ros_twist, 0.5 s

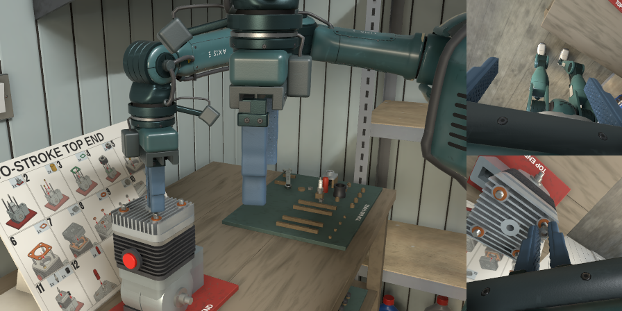R 540 -20 232, 1 2 -100, -52 86 1, 12. L 357 178 359, 0 0 -100, 0 -100 0, 110. Base. Camera 307 642 516, 16 -94 -29, -99 -17 0

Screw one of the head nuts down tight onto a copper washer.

right_twist: {linear: {x: 0.000, y: 0.000, z: -0.016}, angular: {x: 0.00, y: 0.00, z: 0.00}}
right_gripper: {position: 0.000}
left_twist: {linear: {x: 0.000, y: 0.000, z: 0.000}, angular: {x: 0.00, y: 0.00, z: 0.00}}
left_gripper: {position: 0.110}
cmd_vel: {linear: {x: 0.000, y: 0.000}, angular: {z: 0.000}}
